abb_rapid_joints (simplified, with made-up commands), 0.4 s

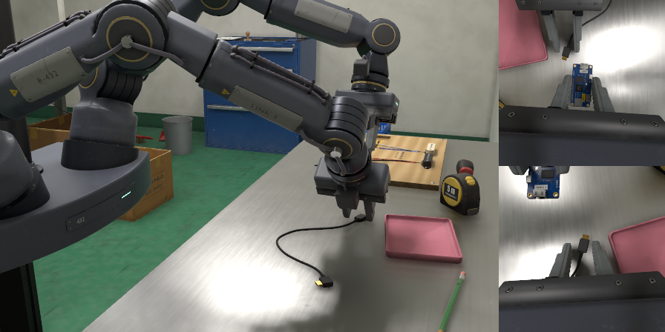R joints -17 72 -5 51 25 53 93, 633 95 820, 3 60 -80, 100 -5 0, 30. L joints -17 60 -48 57 44 83 59, 610 173 895, -6 -42 -91, -99 14 0, 29. Torso joints 462. Camera 782 -786 1179, -35 89 -30, 93 37 -1
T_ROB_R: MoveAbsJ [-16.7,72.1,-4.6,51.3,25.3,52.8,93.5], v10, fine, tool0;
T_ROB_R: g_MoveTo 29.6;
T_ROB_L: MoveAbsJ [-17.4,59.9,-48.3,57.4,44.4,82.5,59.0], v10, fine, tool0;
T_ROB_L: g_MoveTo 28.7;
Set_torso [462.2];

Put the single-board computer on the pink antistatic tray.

T_ROB_R: MoveAbsJ [-14.9,64.4,-5.1,55.8,24.7,56.6,92.5], v200, fine, tool0;
T_ROB_L: MoveAbsJ [-17.3,60.9,-48.2,55.6,45.2,82.3,61.9], v30, fine, tool0;
T_ROB_L: g_MoveTo 0.0;
